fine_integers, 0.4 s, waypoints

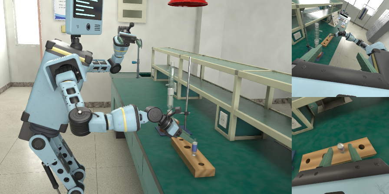R 605 -547 125, 83 -4 -56, -6 -100 -2, 48. L 415 76 515, 12 -92 -38, -97 -19 15, 110. Base. Camera 173 -1636 592, 20 95 -24, 98 -19 3
60528,-54716,12452,27570,-1013,14689,4793,41534,7562,51495,16862,-12482,9864,11000,0,0,0

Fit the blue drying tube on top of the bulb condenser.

64829,-54630,7459,27596,-896,14715,4793,41549,7539,51487,16857,-12483,9864,11000,-7,-3,0
